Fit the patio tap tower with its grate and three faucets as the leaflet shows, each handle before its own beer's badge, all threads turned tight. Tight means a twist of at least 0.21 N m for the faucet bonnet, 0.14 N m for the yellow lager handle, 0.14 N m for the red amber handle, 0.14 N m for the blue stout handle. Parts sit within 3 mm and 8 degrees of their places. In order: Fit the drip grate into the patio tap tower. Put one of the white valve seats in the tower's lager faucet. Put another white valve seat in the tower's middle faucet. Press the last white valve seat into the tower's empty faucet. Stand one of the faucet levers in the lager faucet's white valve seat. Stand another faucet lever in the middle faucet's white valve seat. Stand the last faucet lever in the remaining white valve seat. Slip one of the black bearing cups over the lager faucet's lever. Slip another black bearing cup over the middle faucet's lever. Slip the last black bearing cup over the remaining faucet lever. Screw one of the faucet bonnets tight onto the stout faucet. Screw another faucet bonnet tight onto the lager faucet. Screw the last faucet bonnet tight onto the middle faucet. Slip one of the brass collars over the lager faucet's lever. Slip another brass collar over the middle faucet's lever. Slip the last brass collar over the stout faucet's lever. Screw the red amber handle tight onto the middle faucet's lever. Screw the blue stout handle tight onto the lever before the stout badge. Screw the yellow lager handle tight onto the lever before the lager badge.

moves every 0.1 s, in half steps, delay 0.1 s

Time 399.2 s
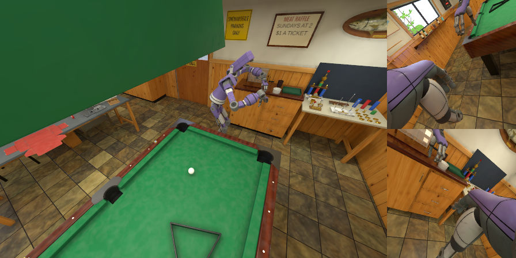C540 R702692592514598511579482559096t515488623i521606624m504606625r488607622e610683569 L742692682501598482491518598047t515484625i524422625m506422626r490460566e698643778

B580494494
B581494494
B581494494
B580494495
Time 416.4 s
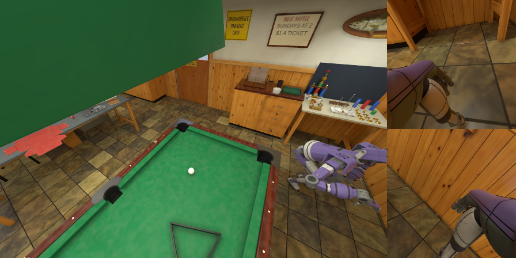C540 R853805355518598497596482477096t515488623i521606624m504606625r488607622e765787400 L962910470534594498493500400056t515495626i520409627m505440614r490460566e984814471

Li496489497m501511473
hold
Lm501501493
Lt499501500
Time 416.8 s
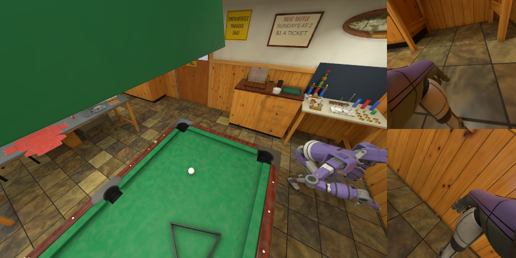C540 R853805355518598497596482477096t515488623i521606624m504606625r488607622e765787400 L962910470534594498493500400071t516511623i516394624m506457579r490460566e984814471

L501506490t499491501i499504501
L505518472498500500500t500485502i500510502m500500499
L510532453496502500500t501487501i500513501
L511544437t500491500i500513500
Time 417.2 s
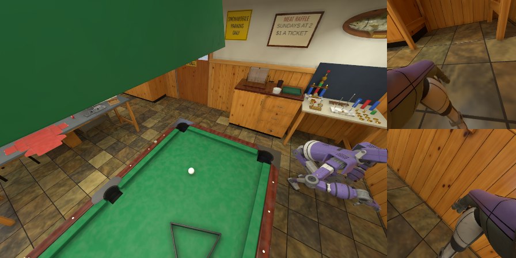C540 R853805355518598497596482477096t515488623i521606624m504606625r488607622e765787400 L963912466534594497493500400058t515502625i515402625m507456574r490460566e983815470

L512552429496502500500i500511500
L513554421494502501500t500497498i500512500
L513554423494502501500t500492500i500512500
L515554423t500488500i500505500
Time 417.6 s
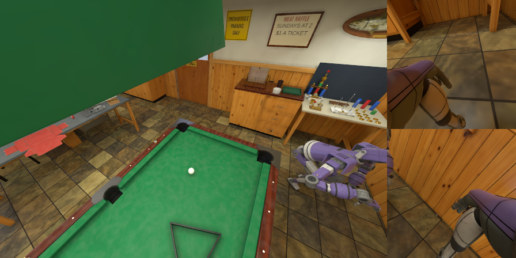C540 R853805355518598497596482477096t515488623i521606624m504606625r488607622e765787400 L966923452534594494492497400043t515495624i515418625m506456574r490460566e978821462

L512548431496502500500t500499500
L511538443494502499500t500496500i500506500m500500499r500500499
L506526462t500501500i500502500m499500500r500501500
L502512482t500496500r500501500
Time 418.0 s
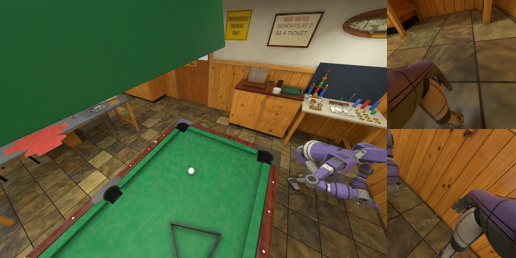C540 R853805355518598497596482477096t515488623i521606624m504606625r488607622e765787400 L968932439534594491491494401033t515488624i515425625m506456574r490460566e970827453

Lt500499500i500499500m500500501r500500501
Lt500493499i500507499m501500499r500499499
Lt500499500i499500500m501500500r500499500
Lt500498500i500498500 B501501498
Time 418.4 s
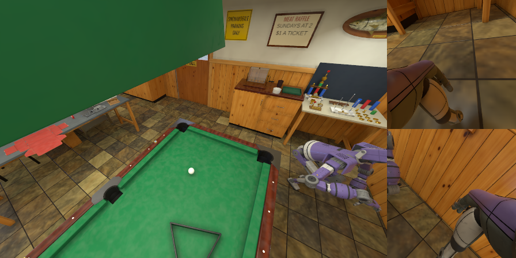C540 R853805355518598496596482477096t515488623i521606624m504606625r488607622e765787400 L968933437534594491491493401027t515483624i515427625m506456574r490460566e969828452

B506504493
B513508484
B521513475
B529518465
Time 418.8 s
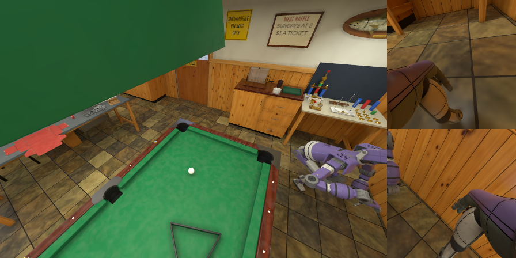C540 R852805353518598496595482474096t515488623i521606624m504606625r488607622e765787401 L969933432533594489488493401028t515483624i515424625m507456574r490459566e970828448

B535522457
B541525450
B547529443
B552531438
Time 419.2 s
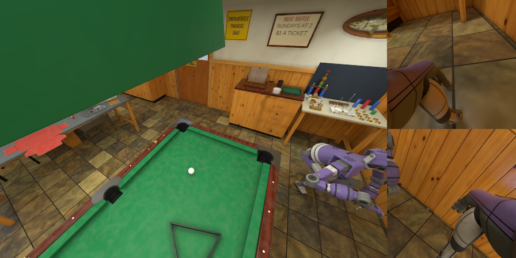C540 R848805344517598494591482462096t515488623i521606624m504606625r488607622e768787402 L975933407532594485475493403028t515483624i515424625m507456574r490459566e977828425

B557533432
B559534430
B560535428
B562536426
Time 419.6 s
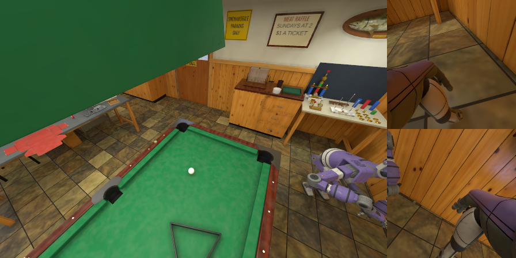C540 R841805331515598491582482446096t515488623i521606624m504606625r488607622e773787404 L977933369528594480457493410028t515483624i515424625m507456574r490459566e982828388

B562536425
B561535427
B558533431
B556532434
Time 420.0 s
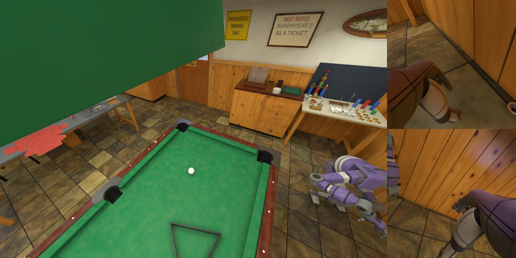C540 R830805319513598488569482430096t515488623i521606624m504606625r488607622e778787404 L971933328523594474439493421028t515483624i515424625m507456574r490459566e980828345

B552530438
R500500502 B546528444
B540524451
B533520460
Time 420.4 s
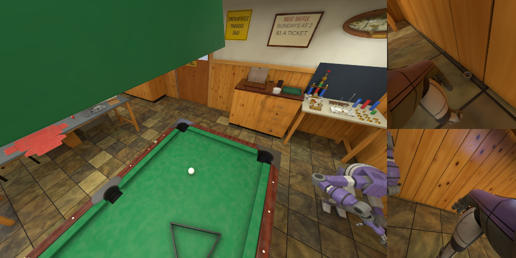C540 R819805311511598486556482419096t515488623i521606624m504606625r488607622e783787404 L959933296519594471427493432028t515483624i515424625m507456574r490459566e970828309

B527517467
B519513476
B511508486
hold
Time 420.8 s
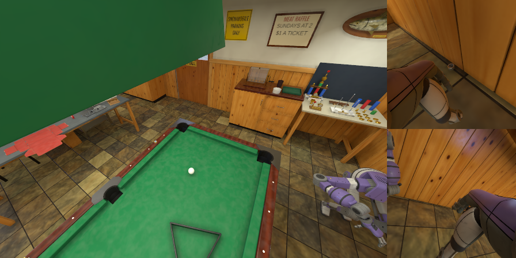C540 R813805308510598485549482415096t515488623i521606624m504606625r488607622e785787403 L951933281516594469421493439028t515483624i515424625m507456574r490459566e963828291

hold
hold
hold
hold
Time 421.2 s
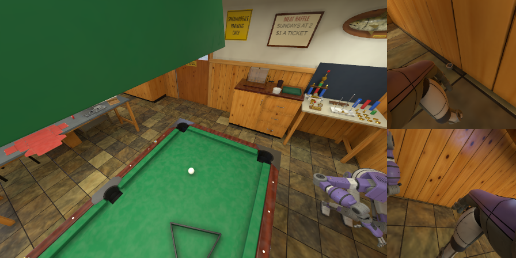C540 R813805308509598485548482414096t515488623i521606624m504606625r488607622e785787403 L951933280516594469421493439028t515483624i515424625m507456574r490459566e962828289

L519506512
L537512526500498500500
L552518538
L556520541500496502500
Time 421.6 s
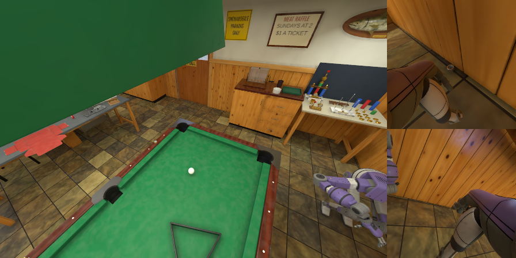C540 R813805308509598485548482414096t515488623i521606624m504606625r488607622e785787403 L956935283516594469421493439028t515483624i515424625m507456574r490459566e964828290

L560520541
L558520539500496502500
L560520541
L559520543502498502500
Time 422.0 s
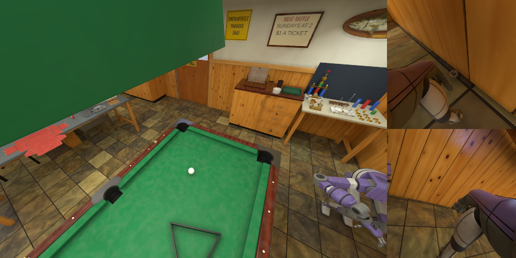C540 R813805308509598485548482414096t515488623i521606624m504606625r488607622e785787403 L968939291516594469423492437028t515483624i515424625m507456574r490459566e969828295

L557520543502498502500
L558520541500496502500
L554518536
L551514530
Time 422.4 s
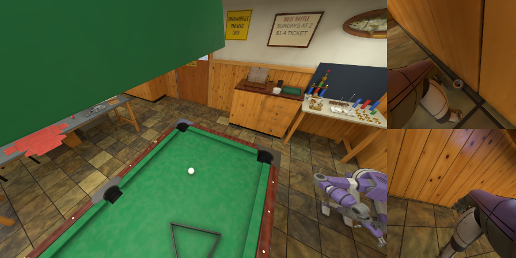C540 R813805308509598485548482414096t515488623i521606624m504606625r488607622e785787403 L978943299515594470424492435028t515483624i515424625m507456574r490459566e973828300

L544512521
L540510517
L535510514
L531508510
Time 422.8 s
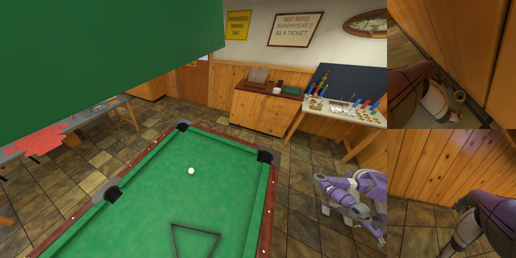C540 R813805308509598485548482414096t515488623i521606624m504606625r488607622e785787403 L989946304515594470424491435028t515483624i515424625m507456574r490459566e975828303

L520504504
L510500503
hold
L500500500
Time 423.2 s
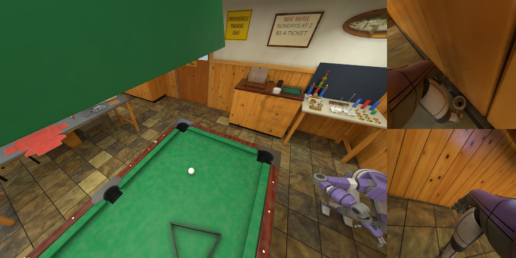C540 R813805308509598485548482414096t515488623i521606624m504606625r488607622e785787403 L992946305515594470424491435028t515483624i515424625m507456574r490459566e975828304

L500502498
L504512496
L508522497
L509528495
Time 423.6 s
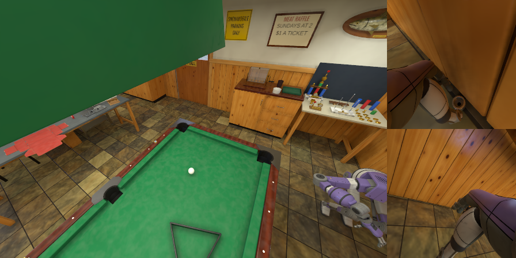C540 R813805308509598485548482414096t515488623i521606624m504606625r488607622e785787403 L993948305515594470424491435028t515483624i515424625m507456574r490459566e975829305

L509528495
L506524497
L504518498
L502516498
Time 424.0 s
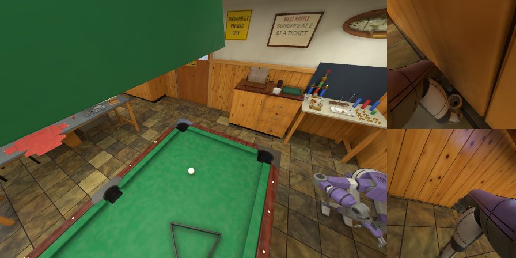C540 R813805308509598485548482414096t515488623i521606624m504606625r488607622e785787403 L994953304515594470424492435028t515483624i515424625m507456574r490459566e967834308

L500514498
L500510500
hold
hold
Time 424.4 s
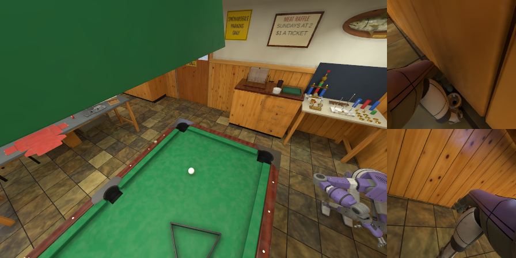C540 R813805308509598485548482414096t515488623i521606624m504606625r488607622e785787403 L995955304516594470425492435028t515483624i515425625m507456574r490459566e961837311

hold
L496506496502498500500t500495500i500503501
L495508495502498498500
Li500503501
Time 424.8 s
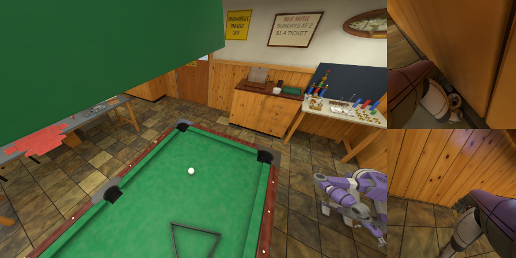C540 R813805308509598485548482414096t515488623i521606624m504606625r488607622e785787403 L995955304518594472425494434025t515481624i515426625m507456574r490459566e960837311

Lt500496500i500504500
Lt500496500i500504500
L493506495498500504500t500496500i500504500
Lt500496500
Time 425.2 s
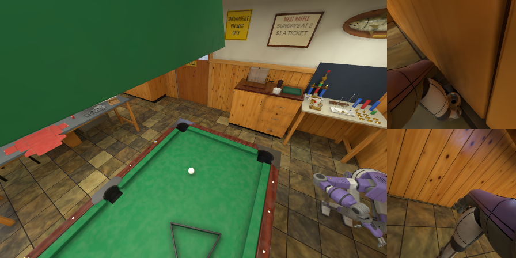C540 R813805308510598485548482414096t515488623i521606624m504606625r488607622e785787403 L995955305519594473425496434020t515476624i515428625m507456574r490459566e955839313

L493506495498502504500t500496500
Lt500496500i500505500
L493506495498500504500t499496500
Lt499500500i500502500
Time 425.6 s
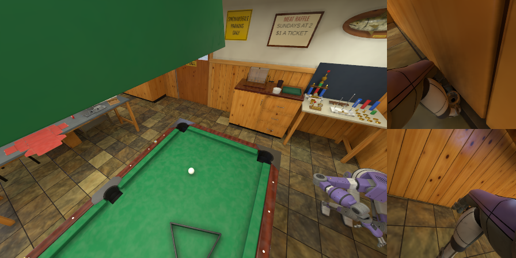C540 R813805308510598485548482414096t515488623i521606624m504606625r488607622e785787403 L996955305519594473425497434016t515473625i515428625m507456574r490459566e954839313

Lt500495498i501506499m499500499r500500499
Lt502488496i502513497m500500497r500500497
Lt502484495i503518496
Li502518496m500500497r500500497
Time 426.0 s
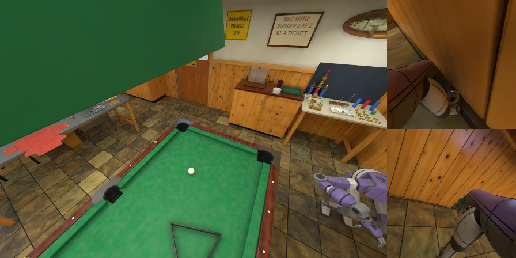C540 R813805308510598485548482414096t515488623i521606624m504606625r488607622e785787403 L995955305519594473426497433012t515469623i515428625m506456572r490459564e953839313

Lt501488497m500500497r500500497
L491506493m500500497
L485500490495502505500m500500497r500500497
L484490496m500500497e573472458
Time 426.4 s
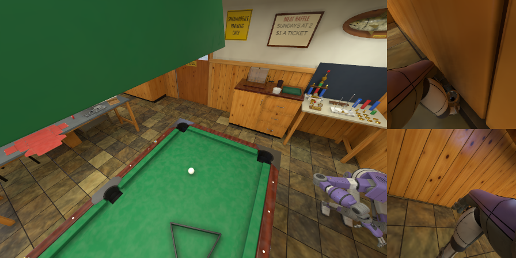C540 R813805308510598485548482414096t515488623i521606624m504606625r488607622e785787403 L995955304519594473426497433012t516468623i515427625m507456568r490459561e953839313

L481480504498500504500m500500497r500499497
L483474510t501486496m500500497r500499497
L469474504
L460476501m500499498r500499498
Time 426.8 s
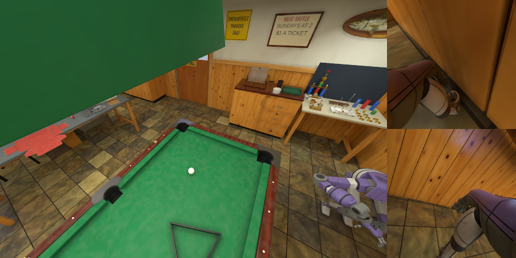C540 R813805308509598485548482414096t515488623i521606624m504606625r488607622e785787403 L991951305518594472425494434012t515470624i515430625m507456565r490458557e965834305

L455478503t501487496i502514497
L459482503t501492498i501509498r500499499
L476490501t501494499i501508499m500499499
L490496499t501495499i501507499
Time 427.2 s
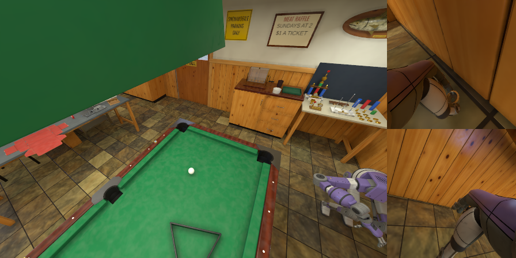C540 R813805308509598485548482414096t515488623i521606624m504606625r488607622e785787403 L982947305517594472425494434013t515470624i515429625m507455563r490457556e969831301

Lr500500501
Lm500501501
hold
B499498497
B499494492
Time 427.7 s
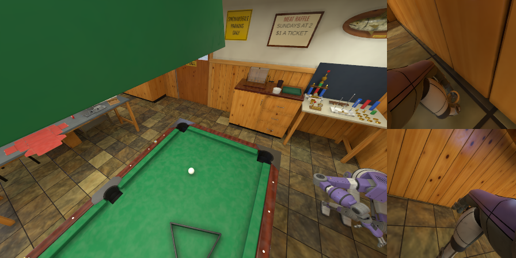C540 R813805308509598485548482414096t515488623i521606624m504606625r488607622e785787403 L982947305517594472425494434014t516471624i515429625m507455563r490457556e969831301

B498490484
B498486478
B497483472
B497479466
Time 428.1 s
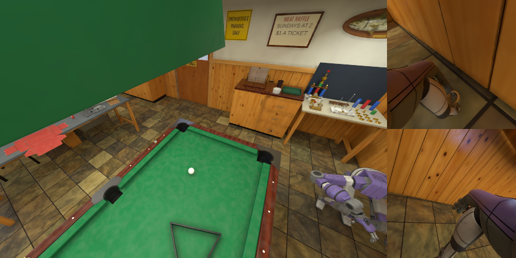C540 R806805316509598484544482412096t515488623i521606624m504606625r488607622e784787411 L975947305516594471422494437014t516471624i515429625m507456563r490457556e963831301

B496475460
B495472455
B494469450
B494466446
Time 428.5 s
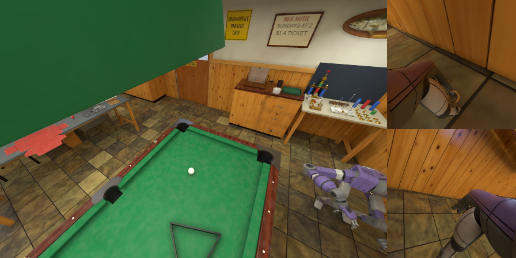C540 R791805336507598483534482408096t515488623i521606624m504606625r488607622e780787431 L957947306512594469416494447014t516471624i515429625m507456563r490457556e946831303

B494464442
B493462439
B492461436
B492461436
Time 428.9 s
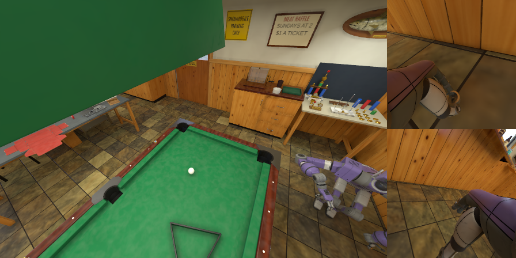C540 R773805368504598482518482403096t515488623i521606624m504606625r488607622e778787463 L933947310507594468408494461014t516471624i515429625m507456563r490457556e922831309

B492460434
B492459433
B492460435
B492459435
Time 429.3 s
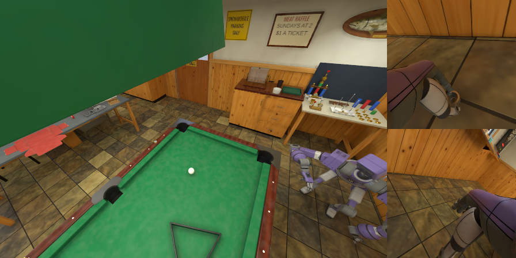C540 R761805407501598482499482402096t515488623i521606624m504606625r488607622e783787498 L906947320501594467402494479014t516471624i515429625m507456563r490457556e896831321

B493461438
B493463439
B494465442
B494467447
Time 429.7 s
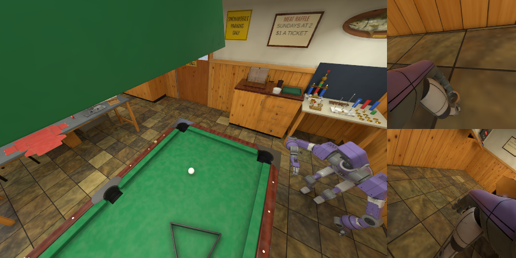C540 R755805445498598482482482403096t515488623i521606624m504606625r488607622e794787532 L883947334495594467400494497014t516471624i515429625m507456563r490457556e873831338

B495469450
B495471454
B495474458
B496478465
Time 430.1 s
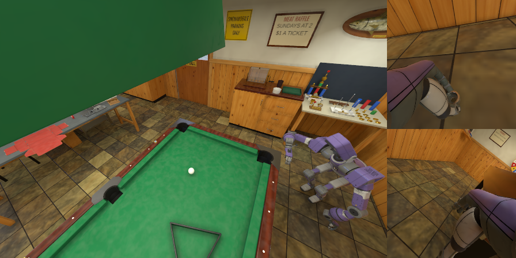C540 R756805476495598483469482407096t515488623i521606624m504606625r488607622e807787557 L867947348491594468401494511014t516471624i515429625m507456563r490457556e857831353

B497483471
B498486477
B499490483
B499494490
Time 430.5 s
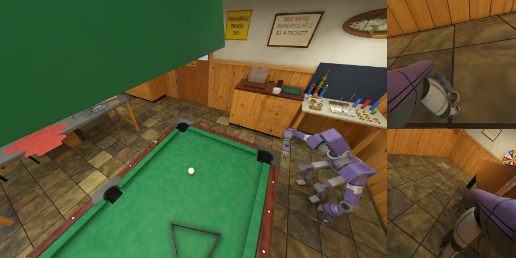C540 R758805493494598483461482410096t515488623i521606624m504606625r488607622e817787571 L859947357488594469402494519014t516471624i515429625m507456563r490457556e848831364

hold
hold
hold
hold
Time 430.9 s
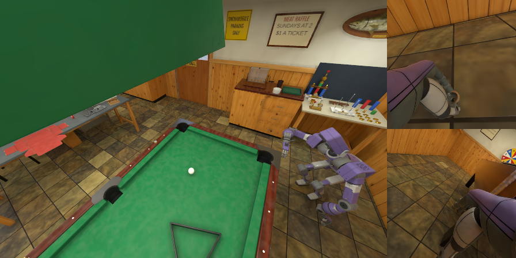C540 R759805495493598483460482410096t515488623i521606624m504606625r488607622e819787574 L858947358488594469402494520014t516471624i515429625m507456563r490457556e847831366

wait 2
R500496500 L500496500
R500490500e500490500 L500490500e504490498
R500482500e500482500 L500482500e508484497
R500474500e500476500 L500476500e508478497
